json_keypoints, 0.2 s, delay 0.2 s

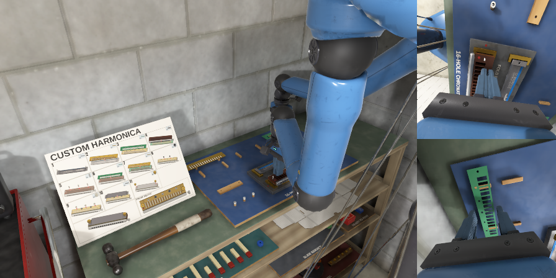R 642 -202 45, 0 0 -100, -100 0 0, 46. L 377 53 62, 0 0 -100, 100 0 0, 3. Base. Camera -287 726 757, 74 -43 -51, -53 -85 -5
{"right": {"points": [641.7, -202.2, 164.8, 674.3, -201.9, 44.8, 608.7, -201.6, 44.9]}, "left": {"points": [377.0, 52.9, 182.4, 388.7, 52.7, 62.4, 365.8, 52.6, 62.4]}, "base": [0.0, 0.0, 0.000]}

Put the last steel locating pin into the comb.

{"right": {"points": [642.2, -201.4, 151.8, 674.9, -200.9, 31.8, 609.3, -201.0, 31.8]}, "left": {"points": [377.0, 52.9, 182.1, 389.5, 52.6, 62.1, 364.9, 52.5, 62.0]}, "base": [0.1, -0.1, 0.000]}
